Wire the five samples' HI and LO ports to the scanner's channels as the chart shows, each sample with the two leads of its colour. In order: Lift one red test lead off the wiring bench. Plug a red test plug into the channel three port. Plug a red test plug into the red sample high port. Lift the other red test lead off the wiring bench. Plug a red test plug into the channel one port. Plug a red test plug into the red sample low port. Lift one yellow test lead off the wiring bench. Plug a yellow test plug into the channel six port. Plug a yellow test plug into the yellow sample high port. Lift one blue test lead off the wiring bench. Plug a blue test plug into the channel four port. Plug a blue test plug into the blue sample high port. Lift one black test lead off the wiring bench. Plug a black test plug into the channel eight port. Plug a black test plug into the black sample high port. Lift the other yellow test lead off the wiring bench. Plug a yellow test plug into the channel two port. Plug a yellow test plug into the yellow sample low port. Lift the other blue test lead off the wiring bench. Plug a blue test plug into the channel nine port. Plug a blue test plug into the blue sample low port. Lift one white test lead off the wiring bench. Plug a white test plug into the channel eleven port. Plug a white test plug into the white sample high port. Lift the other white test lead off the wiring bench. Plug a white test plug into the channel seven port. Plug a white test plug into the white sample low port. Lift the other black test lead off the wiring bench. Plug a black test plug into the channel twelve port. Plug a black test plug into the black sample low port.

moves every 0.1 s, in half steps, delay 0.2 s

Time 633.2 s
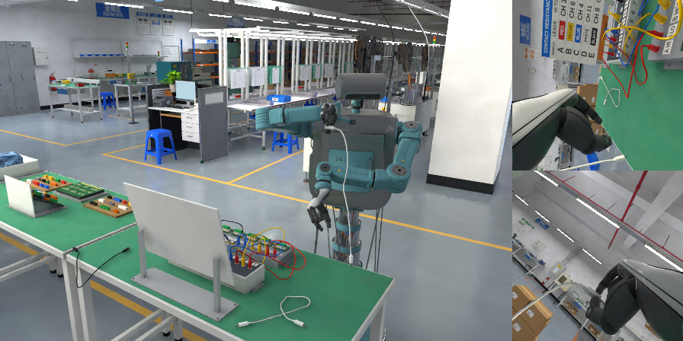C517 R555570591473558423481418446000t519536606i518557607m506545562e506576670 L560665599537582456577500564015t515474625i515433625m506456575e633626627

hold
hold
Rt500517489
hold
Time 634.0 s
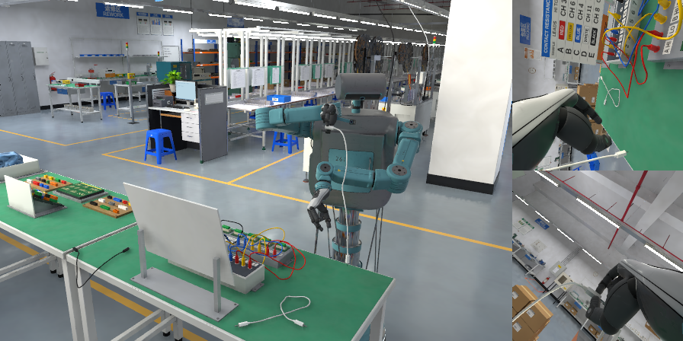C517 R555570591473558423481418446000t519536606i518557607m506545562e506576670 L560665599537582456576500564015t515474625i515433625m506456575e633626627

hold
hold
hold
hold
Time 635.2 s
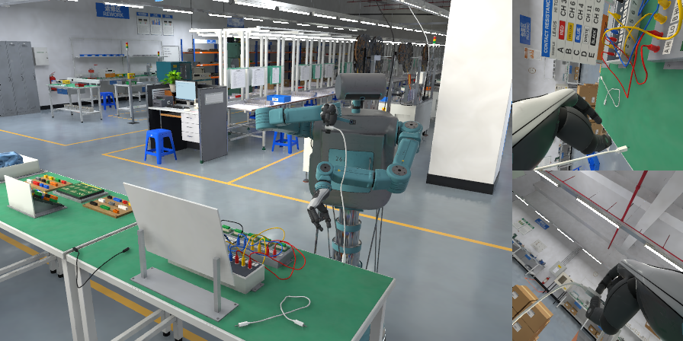C517 R555570591473558423481418446000t519536606i518557607m506545562e506576670 L560665599537582456577500564015t515474625i515433625m506456575e633626627

hold
hold
hold
hold
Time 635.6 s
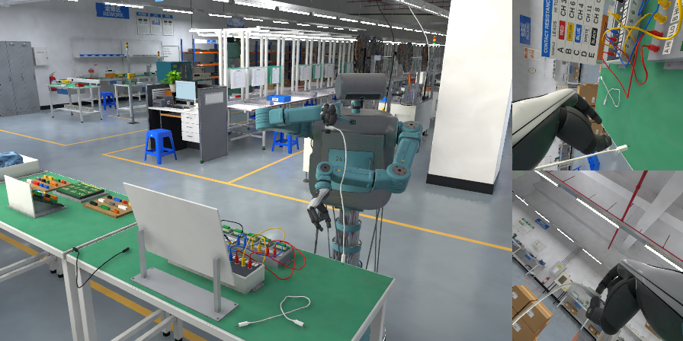C517 R555570591473558423481418446000t519536606i518557607m506545562e506576670 L560665599537582456577500564015t515474625i515433625m506456575e633626627

hold
hold
hold
hold
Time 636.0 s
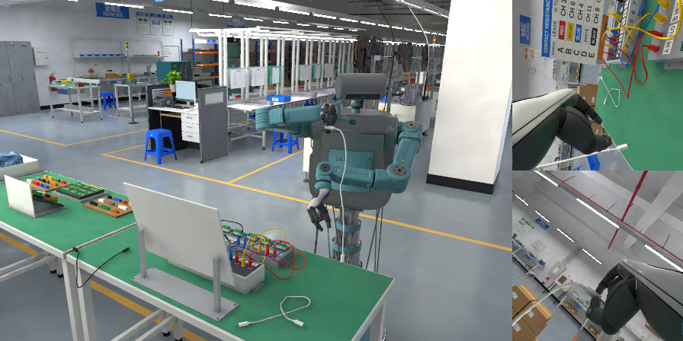C517 R555570591473558423481418446000t519536606i518557607m506545562e506576670 L560665599537582456577500564015t515474625i515433625m506456575e633626627

hold
hold
hold
hold
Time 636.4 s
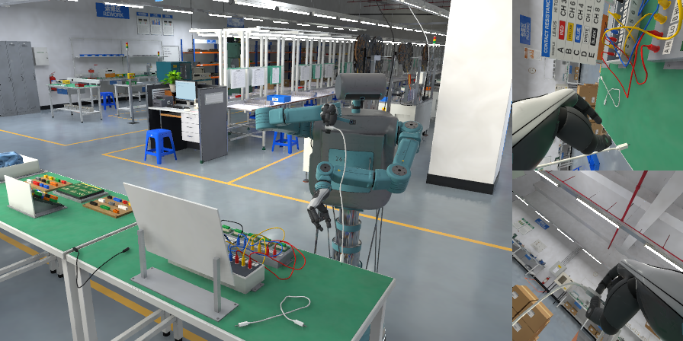C517 R555570591473558423481418446000t519536606i518557607m506545562e506576670 L560665599537582456577500564015t515474625i515433625m506456575e633626627

hold
hold
L511512491500510500500
L522526485498520500500
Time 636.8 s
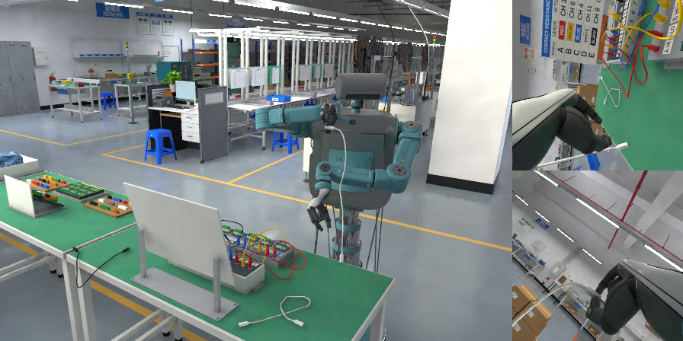C517 R555570591473558423481418446000t519536606i518557607m506545562e506576670 L560665599537582456577500564015t515474625i515433625m506456575e633626627

L533538478498526502500e565512478
L535544474498532502500e575510477
L538546472498534502500e579510481
L538546472496532500500e576508487
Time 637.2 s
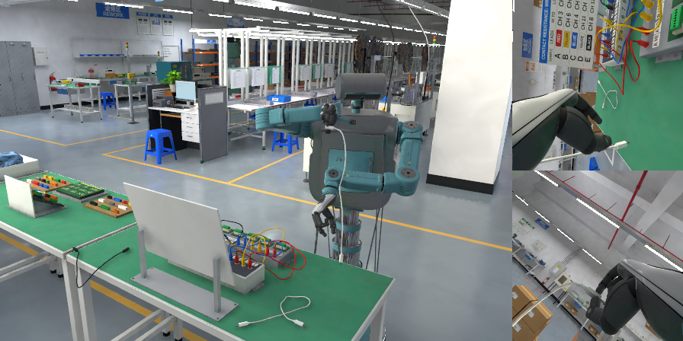C517 R555570591473558423481418446000t519536606i518557607m506545562e506576670 L564670595530581450585501552015t515474625i515433625m506456575e641628624

L537546464498528500500
L532548455498522500500
L521540456
L512528465500504502500
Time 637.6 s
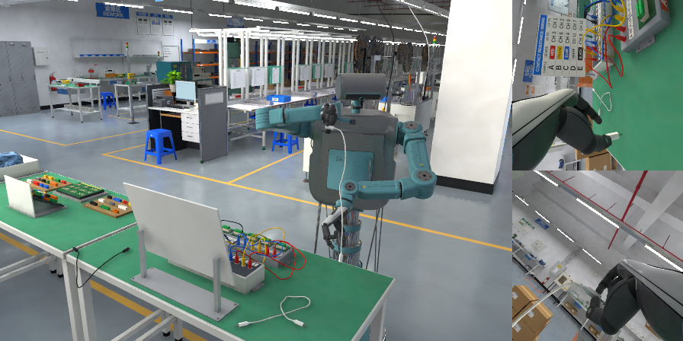C517 R555570591473558423481418446000t519536606i518557607m506545562e506576670 L571680588518580443595502532015t515474625i515433625m506456575e656630621

L506514481
hold
hold
hold
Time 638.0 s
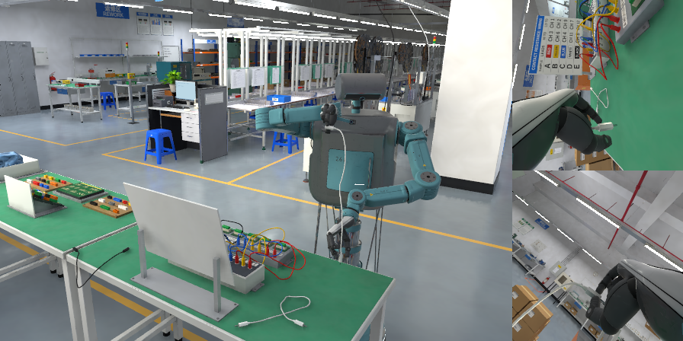C517 R555570591473558423481418446000t519536606i518557607m506545562e506576670 L574685582515580442596503529015t515474625i515433625m506456575e660631621

hold
L496500500t500495500i500503500
L494500499502500502500t500493500i500505500
L494500499i500505500
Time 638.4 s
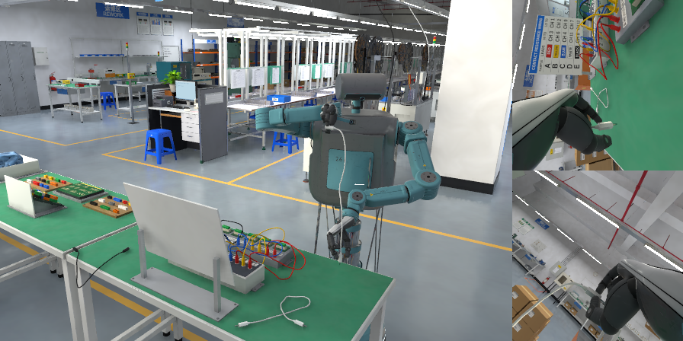C517 R555570591473558423481418446000t519536606i518557607m506545562e506576670 L574685582515580442596503529015t515474625i515433625m506456575e660631621

Lt500494500i500505500
Lt500494500i500505500
Lt500494500i500505500
Lt500494500i501506500
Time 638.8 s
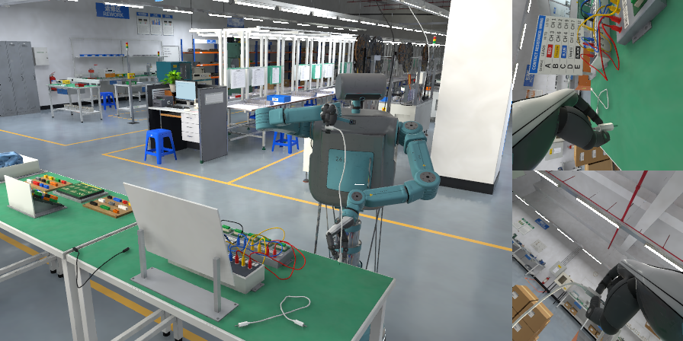C517 R555570591473558423481418446000t519536606i518557607m506545562e506576670 L573685582514581443596504529004t515466625i515439626m506456575e660631621

Lt501494498i501506498m500500499
Lt502485494i503516494m500500497
Lt503476489i504524489
Lt503474488i504524488m500500497
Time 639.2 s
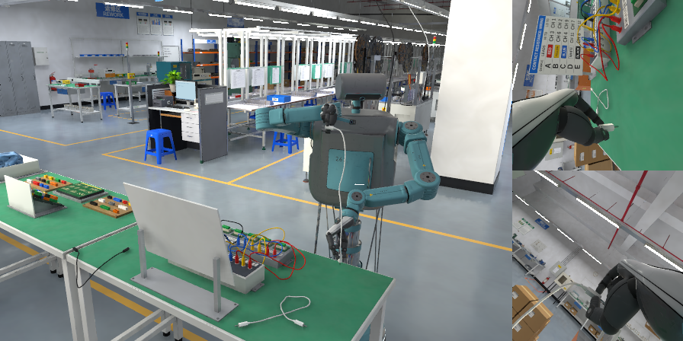C517 R555570591473558423481418446000t519536606i518557607m506545562e506576670 L573685582514581443596504529000t515464625i516441626m506456574e660631621

Lt503474489i504526488m500500497
Lm500500497
Lm500500497
Lm500500497
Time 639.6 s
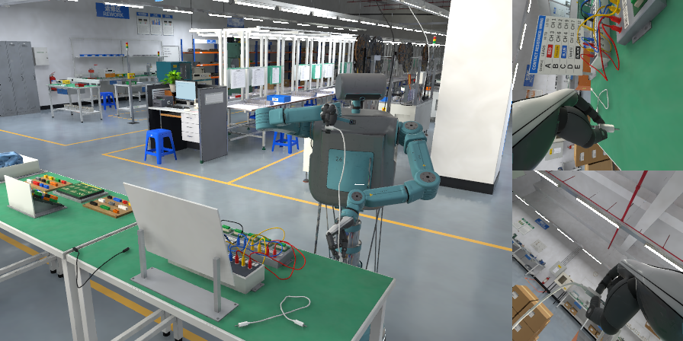C517 R555570591473558423481418446000t519536606i518557607m506545562e506576670 L573685582514581443596504529000t512462624i517442625m506456570e660631621

hold
Lm500500497
hold
Lm500500497
Rt499516489i504484489
hold
Lm500499499
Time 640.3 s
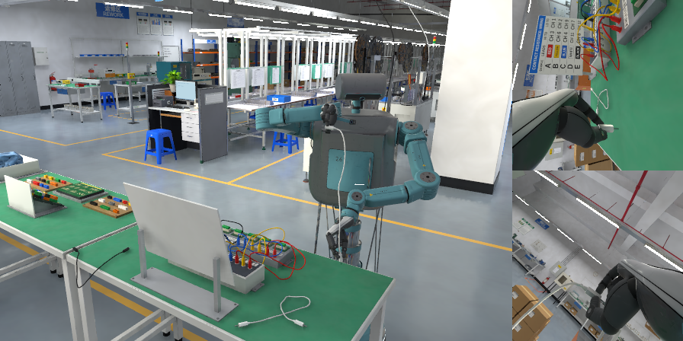C517 R555570591473558423481418446000t519536606i518557607m506545562e506576670 L573685582514581443596504529000t512462624i516442625m507456565e660631621

hold
hold
R498500500505500491500 L504474500
R496502500512502483500 L510446501500498500500
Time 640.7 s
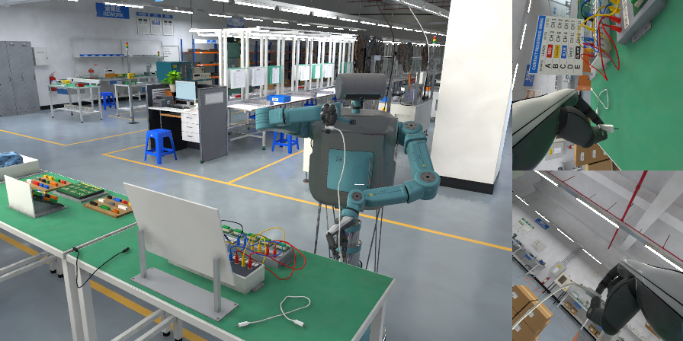C517 R555570591473558423481418446000t518536606i518557607m506545562e506576670 L573685582514581443596504529000t512462624i516442625m507455563e660631621

R492506501519502476500 L526428503500498504500e534466482
R488510503521502472500 L544426505499498506500
R481514504522502470500 L562432506499498508500
R479516504522502470500 L573442509501498508500
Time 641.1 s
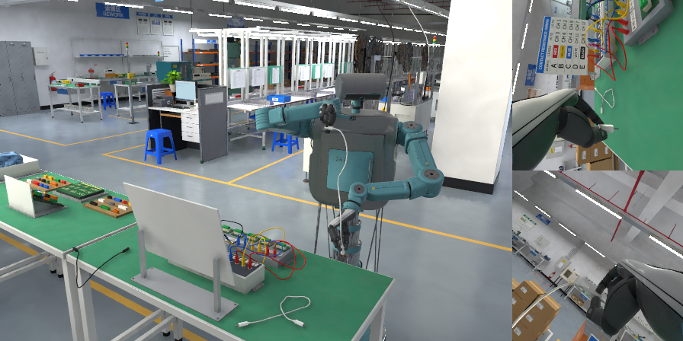C517 R554571591479566428472425440000t518536606i518558607m506545562e506577670 L575676582514581442595505530000t512462624i516442625m507455563e664627619

R482516502524500471500 L581452510501498508500
R486512502521500472500 L583460510501496510500
R490506501519502478500 L568472508499496510500
R494502501514502484500 L548482506499498508500
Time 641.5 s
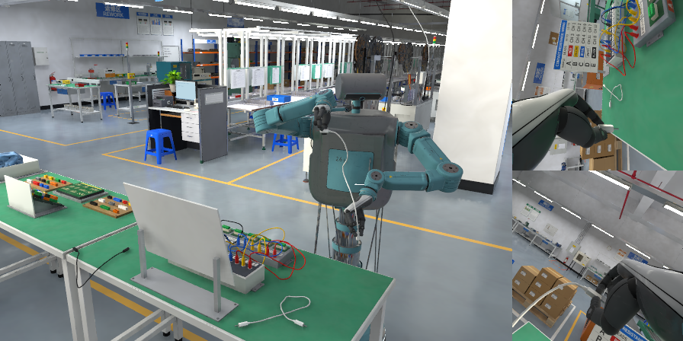C517 R551575592494580441457444429000t518536606i518558608m506545562e505579671 L590663584509581442595511531000t512462624i516442625m507455563e681621618

R498500500507500491500 L524490503499498506500
hold
hold
hold
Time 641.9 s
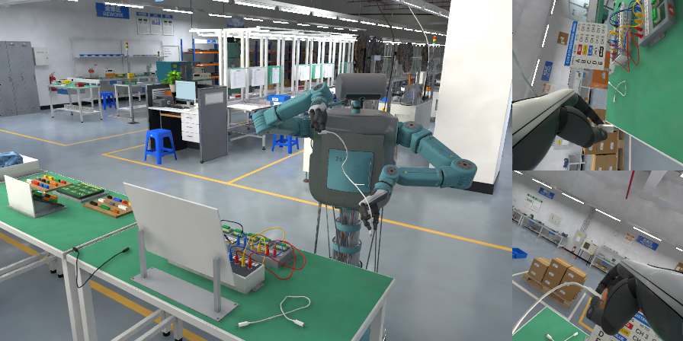C517 R550576592504586449451457424000t518536606i518558608m506545562e505579671 L600659585505581442593517533000t512462624i516442625m507455563e693620622

B500498500
B500494500
B499488500
B498481500
